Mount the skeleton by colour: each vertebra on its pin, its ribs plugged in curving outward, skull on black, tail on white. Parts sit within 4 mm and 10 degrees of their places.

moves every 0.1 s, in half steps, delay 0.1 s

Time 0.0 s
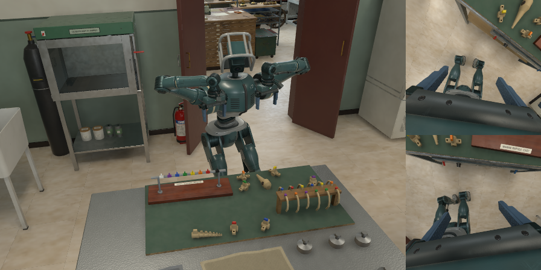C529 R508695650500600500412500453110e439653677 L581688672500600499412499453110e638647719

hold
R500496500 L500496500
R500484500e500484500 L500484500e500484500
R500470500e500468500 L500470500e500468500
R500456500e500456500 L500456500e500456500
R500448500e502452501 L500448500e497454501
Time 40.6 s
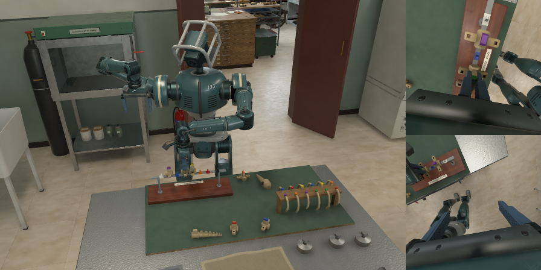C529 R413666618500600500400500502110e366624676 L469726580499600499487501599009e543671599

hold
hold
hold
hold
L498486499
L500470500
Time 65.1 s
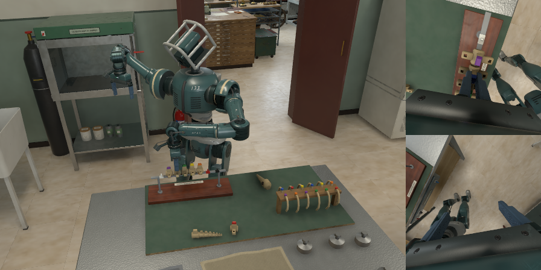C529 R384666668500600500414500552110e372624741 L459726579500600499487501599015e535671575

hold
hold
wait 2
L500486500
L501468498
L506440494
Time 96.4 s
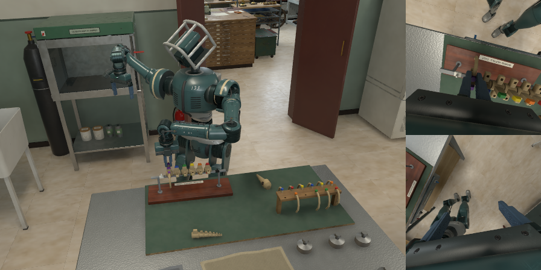C529 R384666668500600500414500552110e372624741 L449724584498600505599501516011e525674575

L500514500
L500510500
L500510500
L500508500
hold
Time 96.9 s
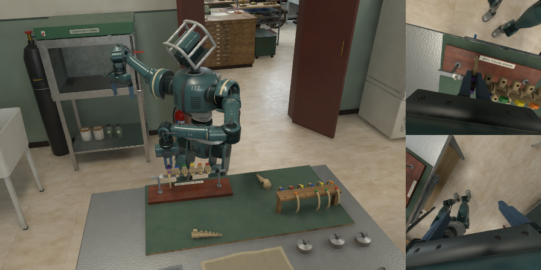C529 R384666668500600500414500552110e372624741 L449727585498600505599501516011e525675575

hold
hold
L501504498500500500517
hold
hold
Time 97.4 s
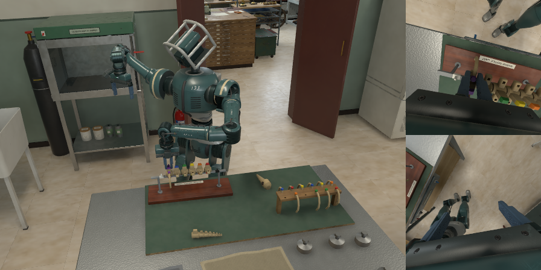C529 R384666668500600500414500552110e372624741 L449727584498600505599501516020e525675575

hold
hold
hold
L500488500
L500474500
L498454499
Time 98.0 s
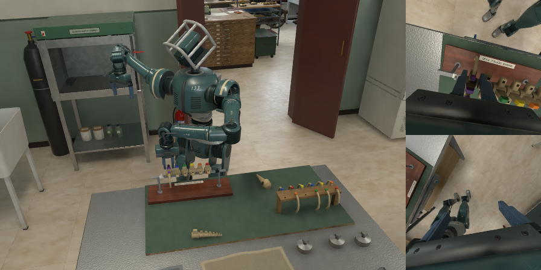C529 R384666668500600500414500552110e372624741 L449726584498600505599501516028e525675575

L500444500
L500448500
L500466500
L499484502
L500494500
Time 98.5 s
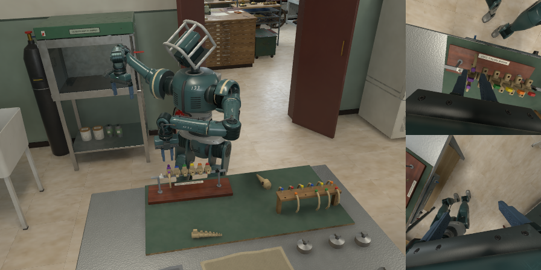C529 R384666668500600500414500552110e372624741 L449715584498600505599501516028e525670575

hold
hold
hold
B497504504
B493511511
L502500501 B488520519
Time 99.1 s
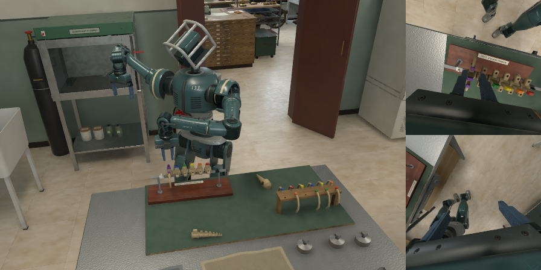C529 R385666667500600500414500551110e372624741 L450714584499600505599501517028e525670575

B483526526
L503500499 B480531530
B479532532
B479532532
B481529529
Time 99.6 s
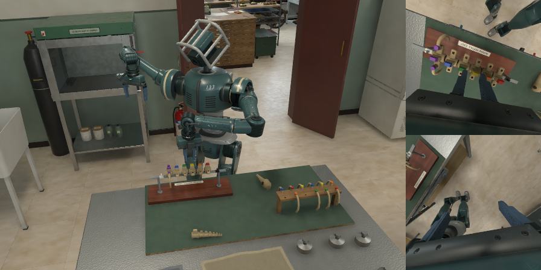C529 R406666658500600500409500542110e384624731 L479714582498600505596501526028e552670580

B484524524
B489517517
B494510510
L496500500501500498500
hold
